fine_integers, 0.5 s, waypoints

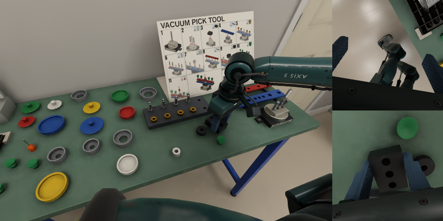R 385 -303 35, -1 1 -100, -34 94 1, 44. L 252 479 217, 1 1 -100, 70 -71 0, 110. Base. Head -18 45. Camera 107 -25 450, 67 -22 -71, -31 -95 0
38517,-30266,3494,5336,-30871,-139,4383,25222,47879,21699,-29046,-11909,-146,11000,0,0,0,-3145,7870

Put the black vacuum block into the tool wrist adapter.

38099,-41043,12336,13523,-28297,-53,3396,25202,47880,21702,-29048,-11908,-152,11000,-14,14,0,-3129,7870
